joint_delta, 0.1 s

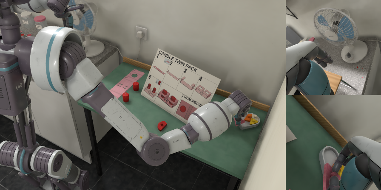R joints -2 41 54 80 48 -65 -38, 343 -942 864, -5 -21 -98, 96 -27 1, 2, tips 24 41 133, 28 71 135, 9 56 79. L joints 109 29 -87 133 68 -115 125, 502 10 1187, 0 0 -100, -88 -48 0, 119, tips 21 14 152, 30 -130 154, 6 -130 154. Torso joints 540. Base. Camera -720 -657 1911, 73 16 -66, 21 -98 -1

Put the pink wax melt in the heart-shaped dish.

R538543460425587500379499t501504498i501496498m500500500 Li500500500m500500500
